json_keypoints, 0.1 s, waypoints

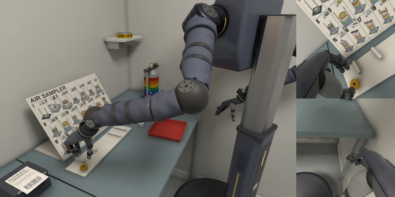R 150 -201 -13, -7 37 -93, 100 -3 -8, 96, tips 15 -12 123, 21 106 124, 4 106 125, -13 107 122, -28 104 102. L 233 660 75, 0 -1 -100, -90 -44 1, 41, tips 15 -19 124, 24 -75 125, 6 -75 125, -10 -40 66, -21 -39 60. Camera -404 827 572, 73 -56 -40, -61 -79 -1
{"right": {"points": [157.8, -245.3, 98.5, 91.9, -199.4, -7.9, 207.5, -202.3, -17.5], "thumb": [14.9, -12.1, 123.1], "index": [21.1, 105.7, 124.2], "middle": [4.0, 106.4, 125.3], "ring": [-12.5, 106.7, 121.6], "little": [-28.2, 104.4, 102.2]}, "left": {"points": [233.7, 661.2, 195.3, 206.0, 646.0, 75.5, 260.9, 673.1, 75.1], "thumb": [14.9, -18.9, 124.0], "index": [23.9, -74.9, 125.1], "middle": [6.2, -75.5, 124.9], "ring": [-9.8, -39.9, 66.0], "little": [-21.3, -38.6, 59.8]}}

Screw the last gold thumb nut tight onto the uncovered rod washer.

{"right": {"points": [157.5, -245.0, 98.9, 92.7, -199.3, -8.3, 208.3, -202.1, -16.6], "thumb": [14.9, -12.0, 123.1], "index": [21.1, 105.6, 124.3], "middle": [3.9, 106.3, 125.3], "ring": [-12.6, 106.7, 121.6]}, "left": {"points": [229.9, 666.1, 193.5, 202.0, 651.8, 73.8, 256.4, 679.4, 73.3], "thumb": [15.0, -18.7, 124.0], "middle": [6.1, -75.5, 124.8], "ring": [-9.8, -39.8, 65.9], "little": [-20.8, -38.7, 59.0]}}
